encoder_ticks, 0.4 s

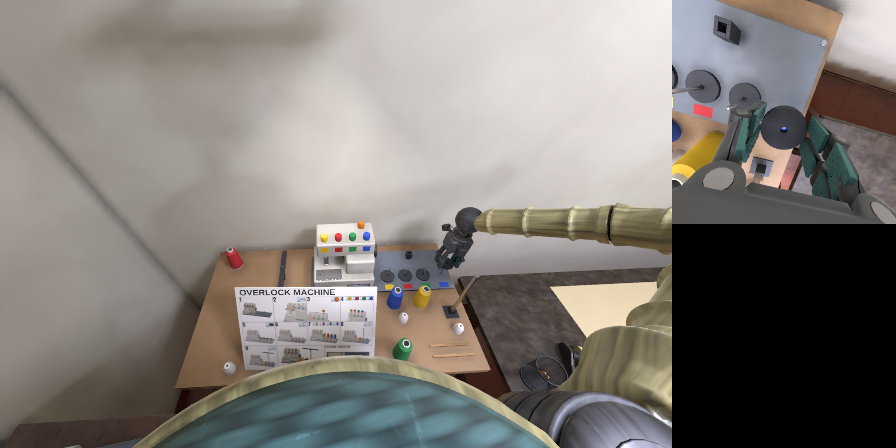R joints 101 75 44 101 85 54 -143, 599 -580 109, 1 0 -100, -18 -98 0, 55. Torso joints 832. Base. Head -13 46. Camera 129 -20 922, 68 -16 -72, -22 -97 0
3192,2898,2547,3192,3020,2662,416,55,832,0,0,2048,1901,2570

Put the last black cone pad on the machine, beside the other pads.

3173,2883,2541,3178,3021,2637,419,45,832,0,0,2048,1901,2570
